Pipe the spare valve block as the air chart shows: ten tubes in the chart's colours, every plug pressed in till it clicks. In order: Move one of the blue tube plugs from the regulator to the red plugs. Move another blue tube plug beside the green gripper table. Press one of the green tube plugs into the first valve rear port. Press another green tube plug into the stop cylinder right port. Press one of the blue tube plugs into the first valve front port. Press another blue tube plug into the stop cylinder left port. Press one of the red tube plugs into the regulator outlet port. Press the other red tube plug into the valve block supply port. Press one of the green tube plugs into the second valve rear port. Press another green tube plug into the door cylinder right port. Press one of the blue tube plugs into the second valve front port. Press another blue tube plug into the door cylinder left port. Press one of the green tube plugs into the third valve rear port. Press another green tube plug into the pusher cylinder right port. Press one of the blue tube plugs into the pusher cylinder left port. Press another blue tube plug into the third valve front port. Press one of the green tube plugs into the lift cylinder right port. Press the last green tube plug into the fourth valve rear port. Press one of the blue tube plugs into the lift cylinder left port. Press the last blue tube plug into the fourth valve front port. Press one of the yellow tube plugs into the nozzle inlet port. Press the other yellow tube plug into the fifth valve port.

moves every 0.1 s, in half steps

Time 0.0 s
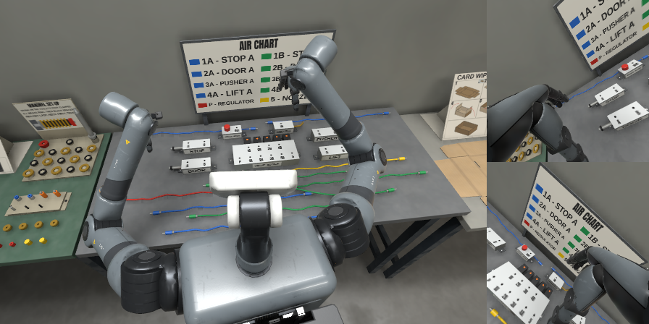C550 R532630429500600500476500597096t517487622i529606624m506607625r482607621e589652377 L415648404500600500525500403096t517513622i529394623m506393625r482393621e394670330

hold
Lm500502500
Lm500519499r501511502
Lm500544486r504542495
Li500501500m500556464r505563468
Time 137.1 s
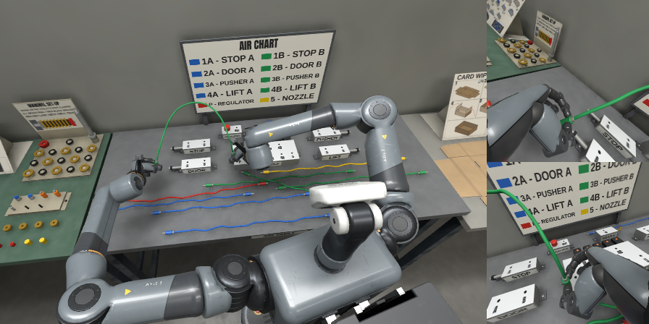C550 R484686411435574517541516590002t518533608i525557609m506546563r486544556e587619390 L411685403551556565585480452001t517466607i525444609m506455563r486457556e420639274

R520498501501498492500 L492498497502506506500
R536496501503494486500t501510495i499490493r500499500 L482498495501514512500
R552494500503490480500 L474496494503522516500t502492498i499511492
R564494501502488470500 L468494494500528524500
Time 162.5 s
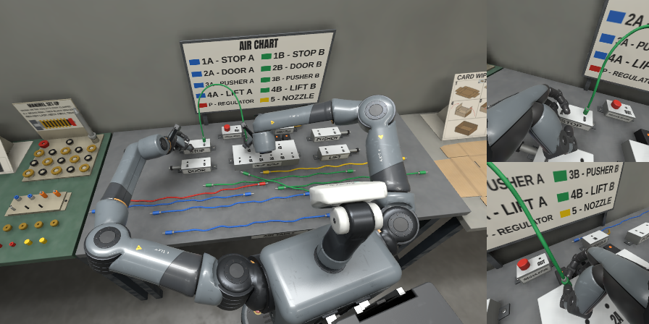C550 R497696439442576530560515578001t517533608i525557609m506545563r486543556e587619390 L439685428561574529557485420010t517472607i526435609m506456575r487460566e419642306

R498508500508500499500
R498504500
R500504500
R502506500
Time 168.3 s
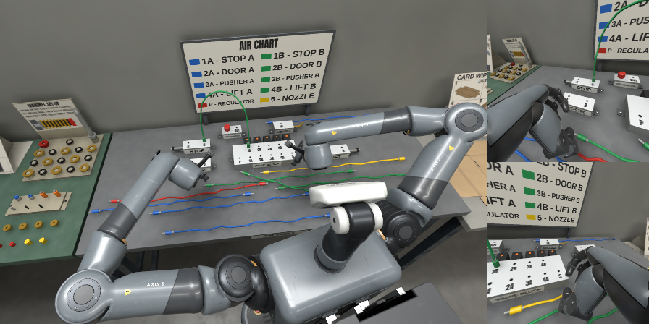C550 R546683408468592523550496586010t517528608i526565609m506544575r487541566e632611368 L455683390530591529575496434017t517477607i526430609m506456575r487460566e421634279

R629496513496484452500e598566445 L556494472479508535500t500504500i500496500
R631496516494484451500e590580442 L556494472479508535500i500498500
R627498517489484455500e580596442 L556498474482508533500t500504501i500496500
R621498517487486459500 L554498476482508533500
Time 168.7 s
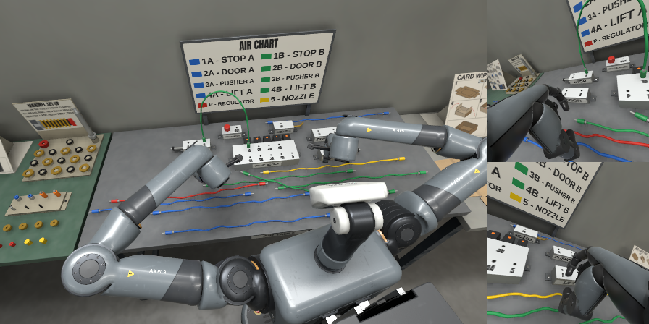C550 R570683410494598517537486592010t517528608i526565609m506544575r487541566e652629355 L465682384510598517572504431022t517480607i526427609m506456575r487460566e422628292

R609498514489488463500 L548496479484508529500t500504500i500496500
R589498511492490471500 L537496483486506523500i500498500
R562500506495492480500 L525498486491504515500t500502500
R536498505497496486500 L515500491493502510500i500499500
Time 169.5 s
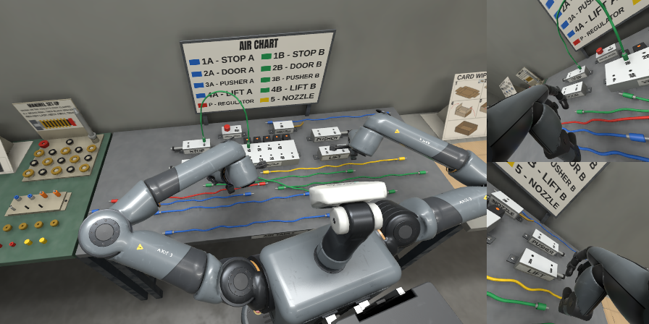C550 R595682413519598511523485596010t517528608i526565609m506544575r487541566e660645343 L475682379489599504567511426029t517485608i527422609m506456575r487460566e426623306

hold
hold
R498498498
hold
R500498498
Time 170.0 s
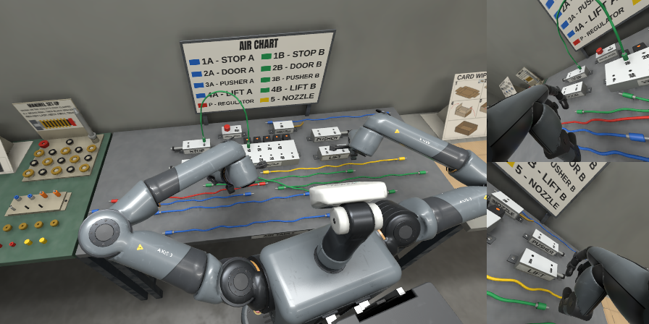C550 R595682413519598511523485596010t517528608i526565609m506544575r487541566e660645343 L475682379489599504567511426029t517485608i527422609m506456575r487460566e426623306

hold
hold
hold
B499500496
B498500485
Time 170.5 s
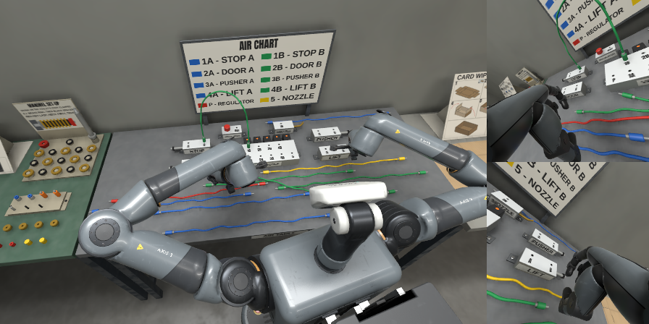C550 R596682412519598511524485596010t517528608i526565609m506544575r487541566e660645342 L475682379489599504566510426029t517485608i527422609m506456575r487460566e426623306

B496500469
R504500498 B493500453
L504498500 B491500441
B490501433
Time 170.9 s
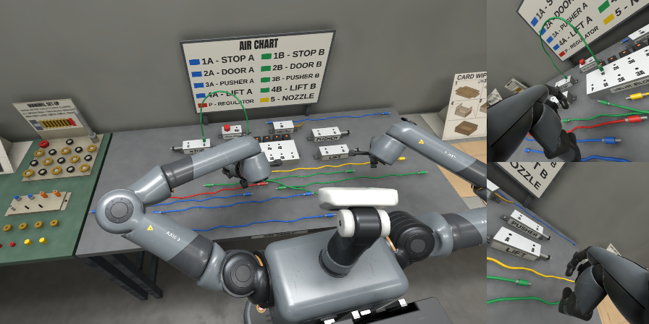C550 R615682401521598508537485591010t517528608i526565609m506544575r487541566e667645325 L490682386490599506555510417029t517485608i527422609m506456575r487460566e430623318

L502500500 B489501429
R500500500 B489501429
B490501433
B491501440
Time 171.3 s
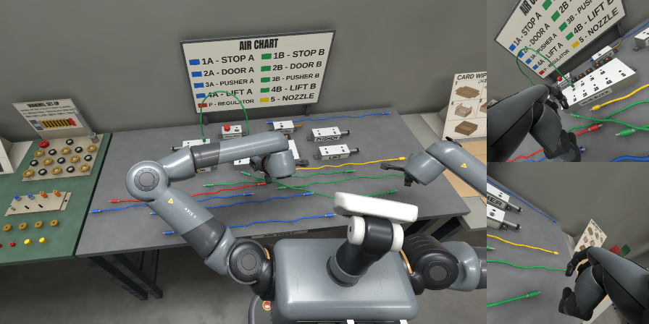C550 R638682380522598503556485582010t517528608i526565609m506544575r487541566e673646295 L513682391491599508536511407029t517485608i527422609m506456575r487460566e440623338

B492500451
L498500500 B494500465
R496498502 B497500480
L496500500 B502500498
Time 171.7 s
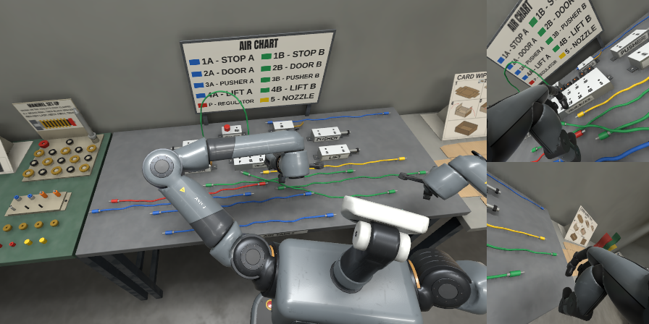C550 R646682369522598502563485576010t517528608i526565609m506544575r487541566e674646278 L523682392492599509527511404029t517485608i527422609m506456575r487460566e447623348

R498500504 B511500518
B522501538
R497502508 L496504506 B532502553
R495502510 B536502558
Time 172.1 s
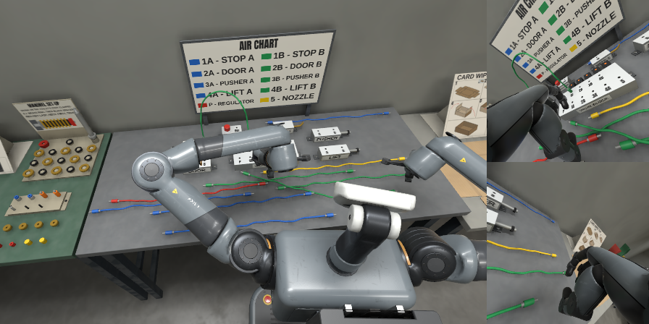C550 R637682386521598504555485582010t517528608i526565609m506544575r487541566e674645299 L513682396491599508537511408029t517485608i527422609m506456575r487460566e441623345

L496502504500500500500 B534502553
B527501541
R503498492 L502496494 B516501523
R505498492 L504496494
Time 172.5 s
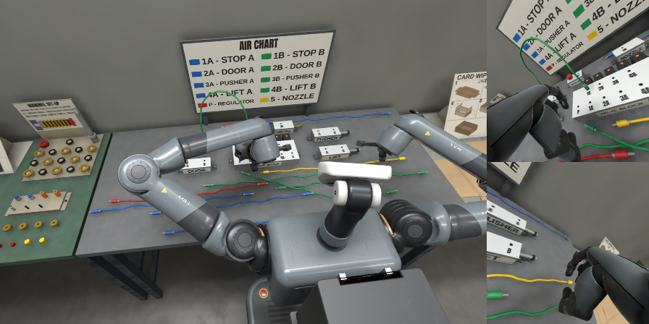C550 R622682410521598506544485589010t517528608i526565609m506544575r487541566e671644327 L497682404490599507548511413029t517485608i527422609m506456575r487460566e434623343

hold
hold
R500500500 L500500502
hold
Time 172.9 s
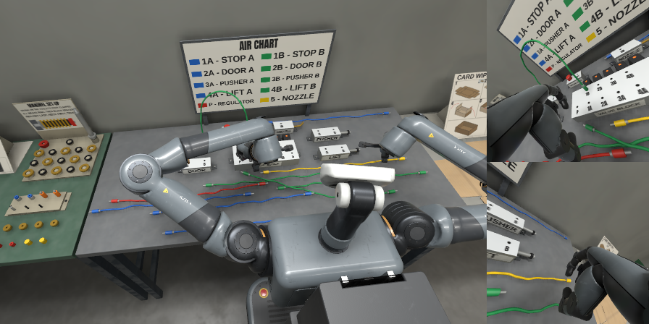C550 R624682409521598506545485588010t517528608i526565609m506544575r487541566e671645326 L499682403490599507548511413029t517485608i527422609m506456575r487460566e434623344

hold
hold
hold
hold
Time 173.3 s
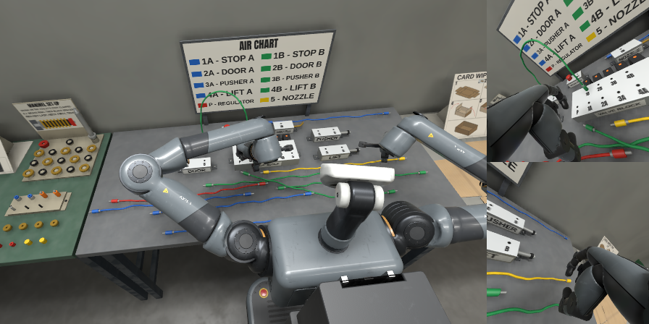C550 R624682409521598506545485588010t517528608i526565609m506544575r487541566e671645326 L499682403490599507548511413029t517485608i527422609m506456575r487460566e434623344

hold
R510500503498498496500 L504500500500500502500
R524500506497496492500 L508498501497502508500
R545498511495494484500 L516498501497504514500
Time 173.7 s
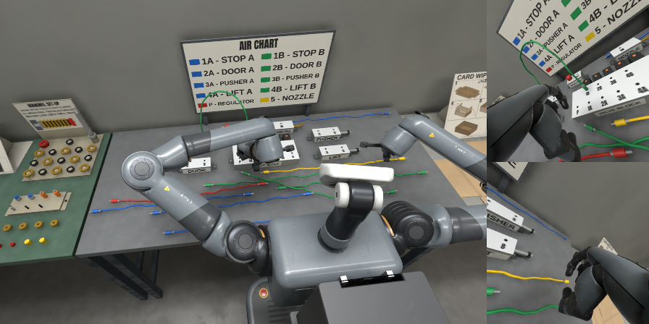C550 R627682410525597505542484589010t517528608i526565609m506544575r487541566e671646325 L499682403486599506547512412029t517485608i527422609m506456575r487460566e435622345

R565498517496490476500 L526498504495504520500
R586498524494484468500e500526470 L534498504494506526500
R602500527491482459500e500528466 L540498505492508531500
R612500528491482457500e498520466 L542498505492508533500e580468558
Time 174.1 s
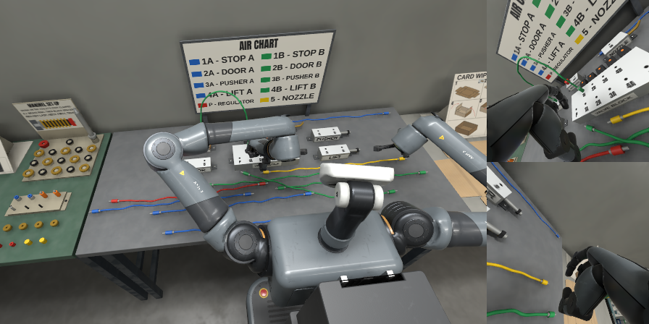C550 R644681414545589504529481594010t517528608i526565609m506544575r487541566e671650319 L505681404470595503541515410029t517485608i527422609m506456575r487460566e446619357

R612498530491482457500e496500468 L540498507492506533500e589460545
R604496536491482457500e495478480 L535498513492506531500e588460532
R589498545493484461500e498470500 L530498522492506527500e582466524
R566498563494486471500 L521498544494506522500e571470513
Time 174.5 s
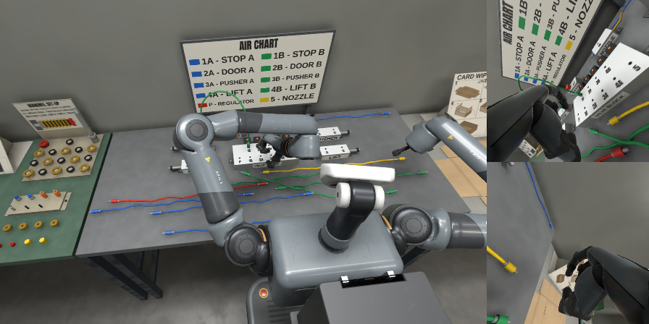C550 R669680424571570506510481598010t517528608i526565609m506544575r487541566e670647315 L513680408447585498532518407029t517485608i527422609m506456575r487460566e465611365

R542500579495490480500 L509500567497504516500e553482510
R517500597499494488500 L499500590499502508500
R500498612500496494500 L492500606500502502500
R487500617 L488502613500502500500
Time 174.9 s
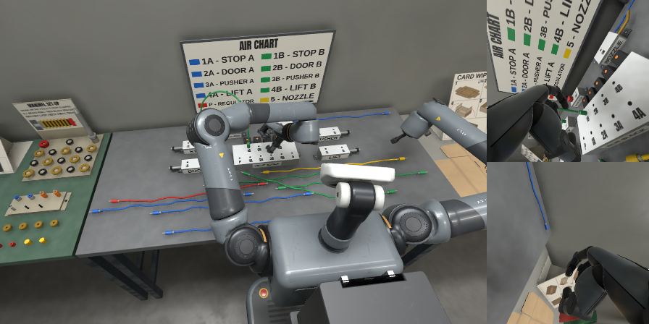C550 R673680445576564508505483598010t517528608i526565609m506544575r487541566e669637333 L513680428442581497530518406029t517485608i527422609m506456575r487460566e473610369

R483500619 L485502617
R483500621 L485502617
R483504619e442470614 L486504613
R484514615e434482609 L486514603
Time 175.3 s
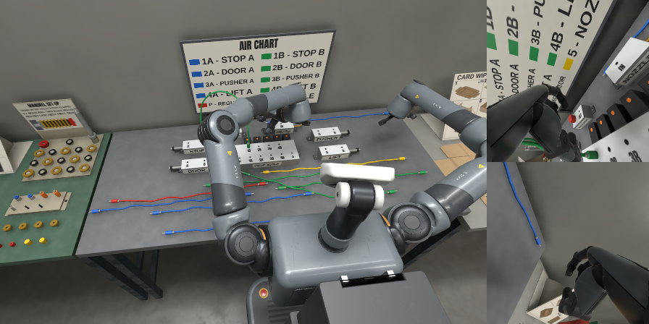C550 R671681470576564507505483598010t517528608i526565609m506544575r487541566e659629358 L510681453442581497530518406029t517485608i527422609m506456575r487460566e479617375

R484524611 L487528589
R485544601 L491546572
R485556591 L494558556
R489558575 L497560540
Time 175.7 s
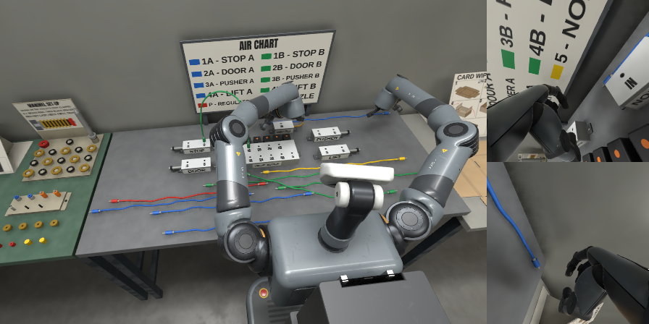C550 R669688489576564507505483598010t517528608i526565609m506544575r487541566e645633378 L508689466442581497530518406029t517485608i527422609m506456575r487460566e485627381

R488552559 L498554526
R491536537 L497536514
R492520522 L497518508
R495508510 L500510502
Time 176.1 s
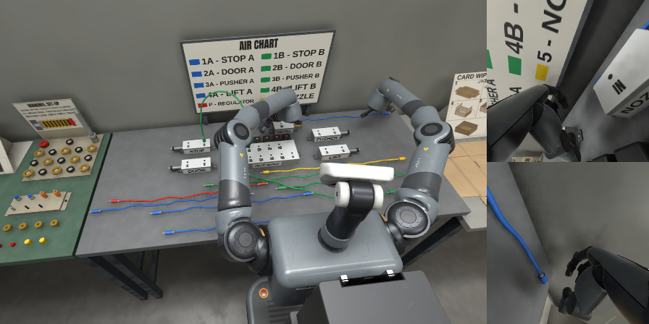C550 R667697499576564508505482598010t517528608i526565609m506544575r487541566e638641387 L507698470442581498529518406029t517485608i527422609m506456575r487460566e487633384

R498506506 L500506500
hold
hold
hold
hold
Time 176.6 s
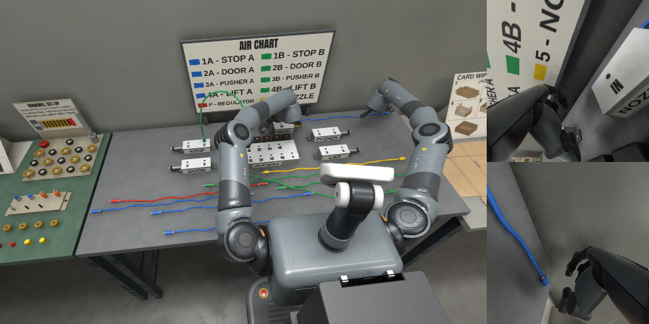C550 R667697499576564508504482598010t517528608i526565609m506544575r487541566e637642387 L507698470442581498529519406029t517485608i527422609m506456575r487460566e488634384

hold
hold
R500498498
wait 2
R500500500
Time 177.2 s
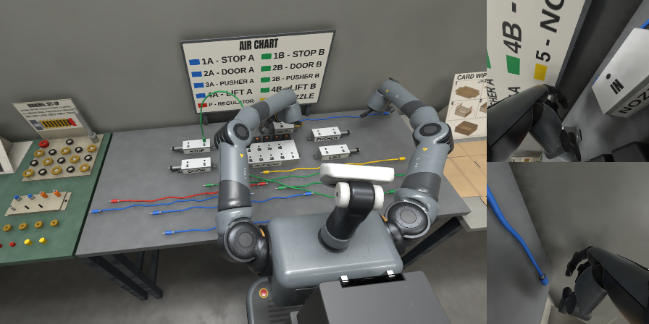C550 R667697499576564508504482598010t517528608i526565609m506544575r487541566e637642387 L507698470442581498529519406029t517485608i527422609m506456575r487460566e488633384

hold
R500502500
R502512502
R502524504
R502538506
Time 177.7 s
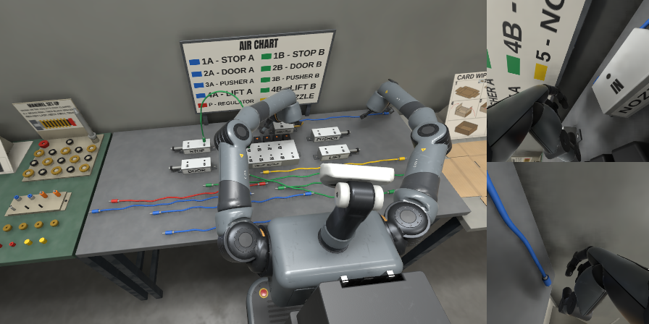C550 R668700500576564508504482598010t517528608i526565609m506544575r487541566e636643388 L507698470442582498529519406029t517485608i527422609m506456575r487460566e488633384

R502546506498498498500
R500544502
R500534500
R500522498
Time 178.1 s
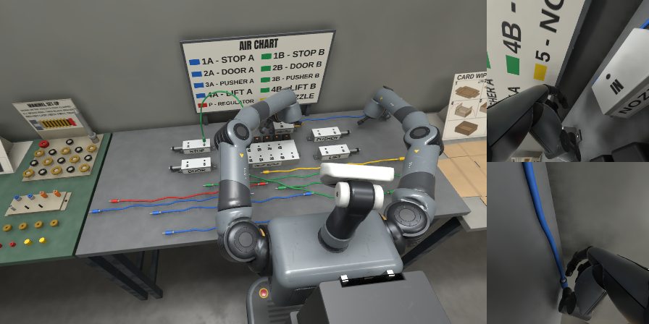C550 R668709500577564508504483598010t517528608i526565609m506544575r487541566e634648390 L507698471442582498529519406029t517485608i527422609m506456575r487460566e487633384

R500512498
R498506500
hold
hold
Rt500504500i499495500
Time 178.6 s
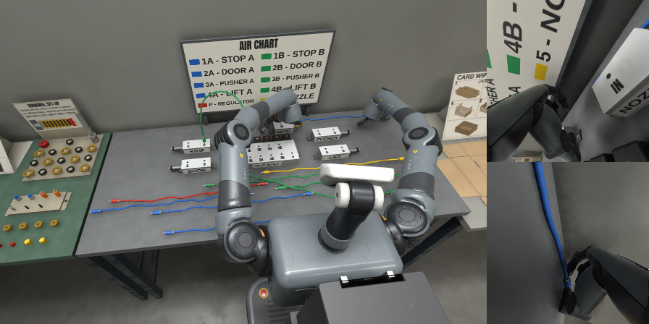C550 R668710500577564509504482598010t517528608i526565609m506544575r487541566e634649390 L507698470442582498529519406029t517485608i527422609m506456575r487460566e488633384

hold
Rt500504500
Ri499495500
Ri499495500
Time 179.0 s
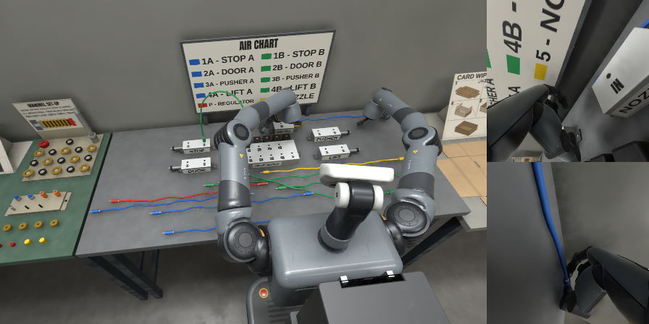C550 R668709501577564509504482598004t517532608i525561609m506544575r487541566e634649390 L507698470442582498529519406029t517485608i527422609m506456575r487460566e488634384

Rt500501500i499495500
Ri500499500
Rt501507496i499492495m500500499r500500499
R502508498t503516491i499485490m500500497r500500497 L502500502
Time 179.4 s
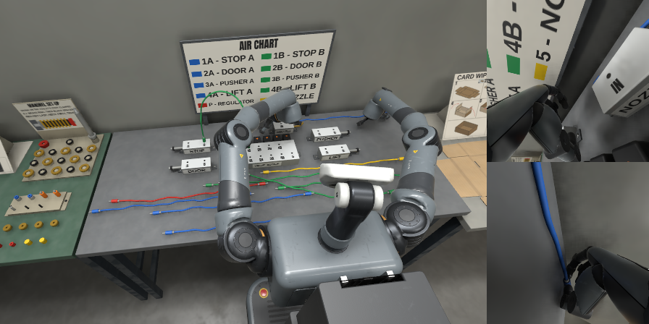C550 R668710501577564509504482598001t517534607i525558608m506544574r487541566e634649390 L507698470442582498529519406029t517485608i527422609m506456575r487460566e487634384

Rt504522487i498480486
R500506498t504520488m500500497r500500497
R496504498500498500500t504521488i498479486m500500497r500500497
R484504497500496500500t505521488m500500497
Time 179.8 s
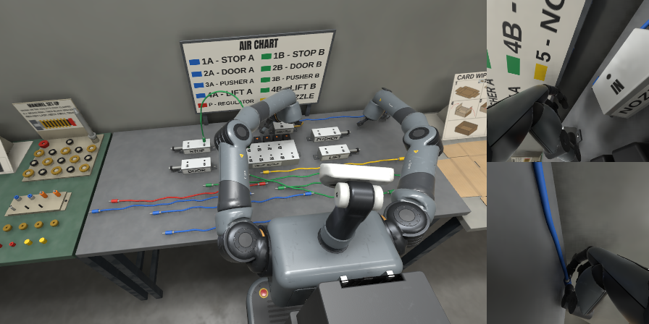C550 R667710500576564509503482598000t516535607i525558609m506544571r487541562e634649390 L507698471442582498529519406029t517485608i527422609m506456575r487460566e488634384

R470502496500494500500i498478485m500500497r500500497 L500500500
R456502495498494502500m500500497
R446502492498494500500m500500497r500501497
R442502492
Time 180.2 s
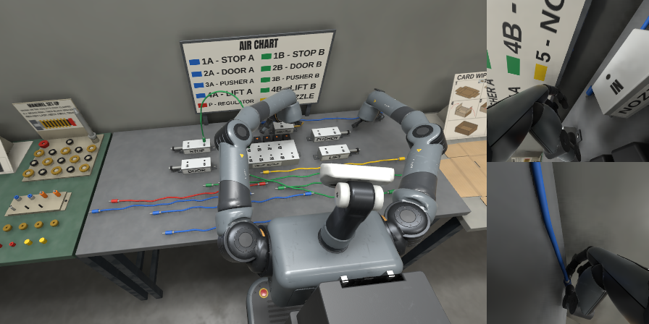C550 R658709499576564513499482598000t514535607i525558609m506544566r487541559e635645389 L508698471442581498529519406029t517485608i527422609m506456575r487460566e488634384

R448504494m500500497r500501498
R460504495
R476506496
R488506497i498479483m500501499r500501499
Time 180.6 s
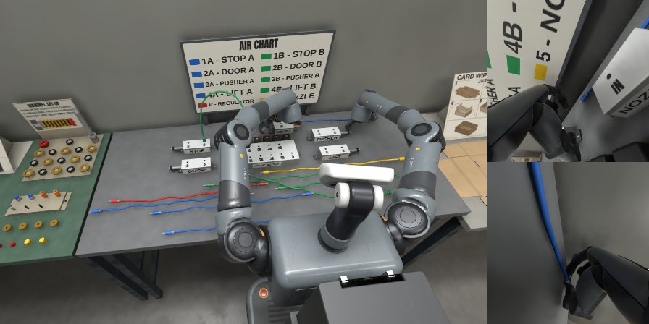C550 R651709498576564513499482598000t514535607i525558609m506544564r487542557e633644390 L507698470442582498529519406029t517485608i527422609m506456575r487460566e488634384

R492506499
hold
hold
hold
L501510508500502500500
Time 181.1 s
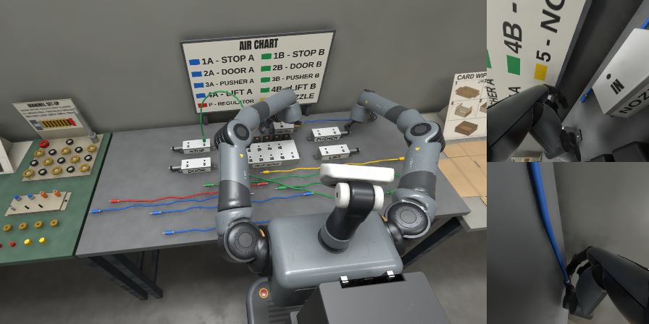C550 R651709498576564513499482598000t514535607i525558609m506545563r486543556e633644390 L507698470442582498529519406029t517485608i527422609m506456575r487460566e488634384

Rt509521488 L503520516500506500500
L502532526500508500500
L502536532500508500500
L500536532
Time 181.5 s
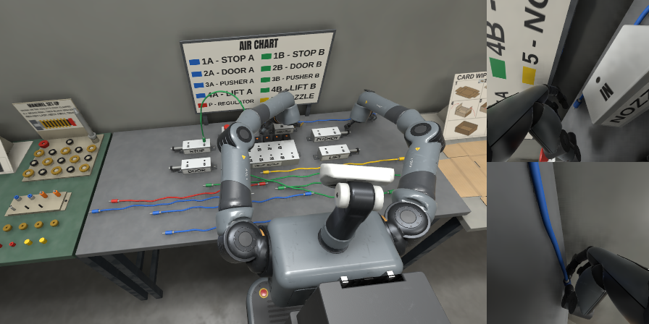C550 R651709498576564513499482598000t516534607i525558609m506545563r486543556e633644390 L508704476442581501525519405029t517485608i527422609m506456575r487460566e490638386

L500530528
L498526524
L499522518
L499522510500502500500
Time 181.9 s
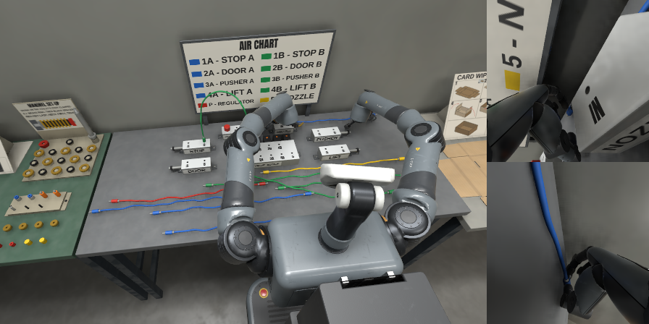C550 R651709498576564513499482598001t518534608i525558609m506545563r486543556e633644390 L507708481442581502525519405029t517485608i527422608m506456575r487460566e494644387

L500522504
Lt500501500
L498508502
Lt502501501
Lt503501501
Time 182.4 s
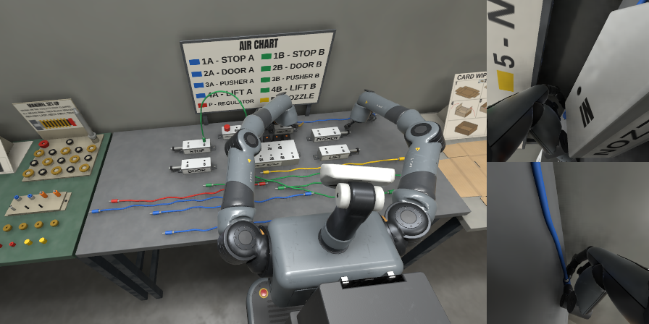C550 R651709498576564513499482598001t518534608i525557609m506545563r486543556e633644390 L508710481442582501524519405028t516484607i527422609m506456575r487460566e494646387

Lt502498500i500503500
Lt502495500i500505500
hold
Lt502495500i500505500
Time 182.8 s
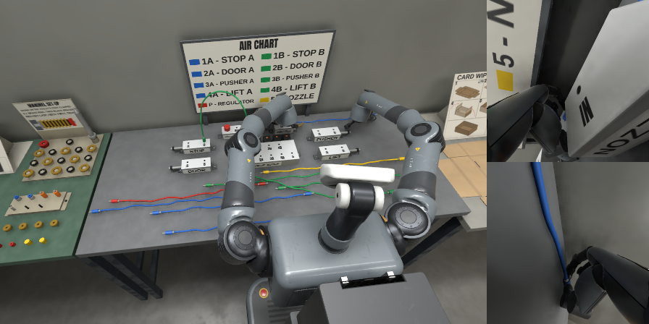C550 R651709498576564513499482598001t518534608i525557609m506545563r486543556e633644390 L507710481442582501524518405023t516481607i526427609m506456575r487460566e494646387

Li500499500
hold
Lt501498501
Lt501498501
Lt501497501
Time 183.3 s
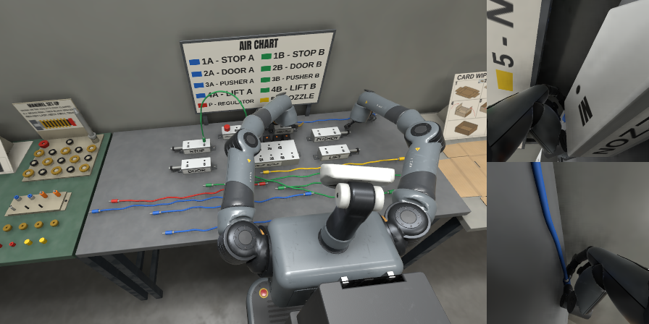C550 R651709498576564513499482598001t518534608i525557609m506545563r486543556e633644390 L507710481442581501524519405020t516477607i527425609m506456575r487460566e494646387

hold
Lt501497500
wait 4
Lt502502500i500502499
Lt502494499i499510497m500500498r500500498
Lt503486495i499517493m500500497r500500497
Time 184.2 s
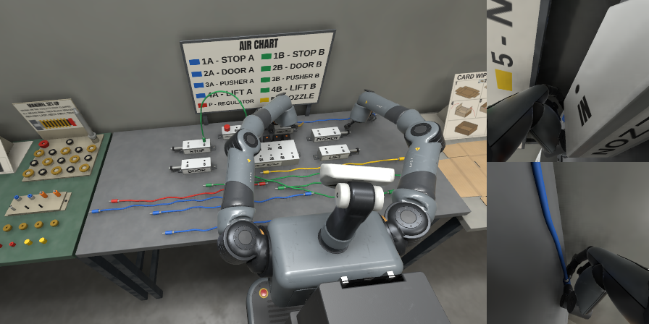C550 R651709498576564513499482598001t518534608i525557609m506545563r486543556e633644390 L507711481442581502524519405016t516475606i526428608m506456574r487460566e494646387

Lt504478492i499521490
Lt503481493i499516493m500500497r500500497
Lt502487496i499511497m500500497r500500497
Lt501490497i499508499m500500497
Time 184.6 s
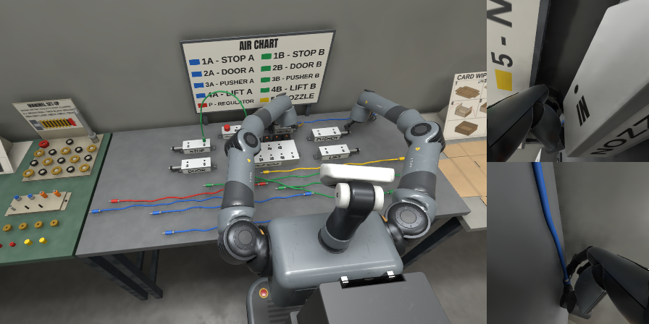C550 R651709498576564513499482598001t518534608i525557609m506545563r486543556e633644390 L507711481442581502524519405001t518465605i525439605m506456570r487460562e494646387

Lt502488494i499511495m500500497r500500497
R498502500 L498502500t503486492i499513493m500500497
R498498502 L498498498t503486491i499515491m500500497r500499497
R498490504500500502500 L500490494t503481489i498519489m500500497
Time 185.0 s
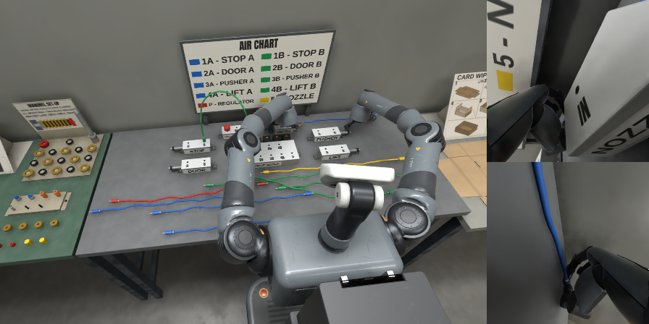C550 R650709498576564513499482598001t518534608i525557609m506545563r486543556e633644390 L508710481442581502524519405000t518464606i525439606m506456567r487460559e494645387

R498478504t504518490i499482487 L501478488500500498500m500500497r500499498
R500464502500500504500t503514493i499485490m500501498r500501499 L501464480500500494500t503480488i498519489m500499498r500499499
R500454500499500508500t502509496i499489493 L502454476501500492500t504479487i498520489m500499498r500499499
R498442496499500512500m500500499r500500499 L502442478501500490500
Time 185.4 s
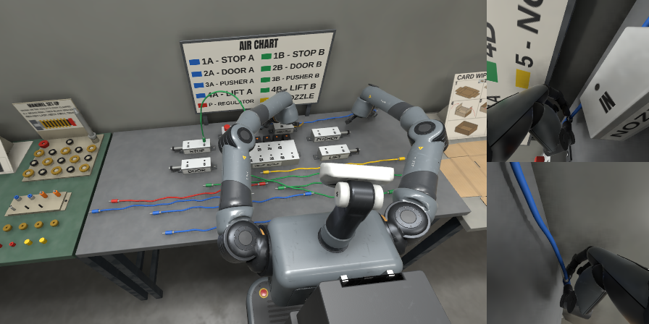C550 R650703499574567512499483598001t518534608i525557609m506545562r486544556e634641389 L508704477445583502524518405000t517464607i525440607m506455564r487458557e489639386

R503434490499500514500m500500501 L503432480501498486500
R503420480499500516500t502511494i499488492r500499501 L503420482501498484500
R504412472497500516500t502511495 L503412482501500484500
R503406464497500516500 L503406484501500484500
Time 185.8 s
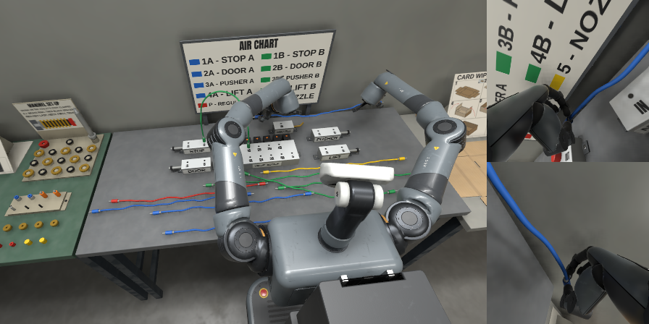C550 R650687495566574512501484599001t517533608i525557609m506545563r486543556e641634382 L509687474454589503526517405000t517464608i525441608m506455563r487458557e482629382

R503406458497500518500t503513494i499486491 L503406484501500482500
R504414448496500522500t503516492i499484489 L504412474502500478500
R501424438496500528500t504518490i499483487 L507422460504500474500
R500440424496500534500t504520489i499481486 L512438441504500466500
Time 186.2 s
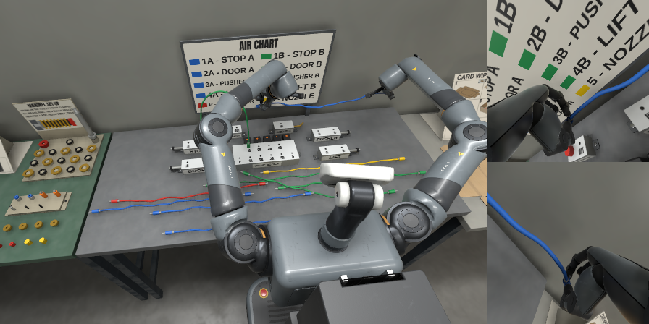C550 R650669484553584510503486599001t517534608i525557609m506546563r486543556e650628370 L511669468469595506528515405000t517464608i525441608m506455563r487458557e473620375

R500456412495502540500t504522487i498479484 L518456423503500460500
R497470402495502544500 L523470409503498456500
R496482395493500546500t504523487i498478483 L527482402503498456500
R494494393493500542500t505523487 L529494398503500460500
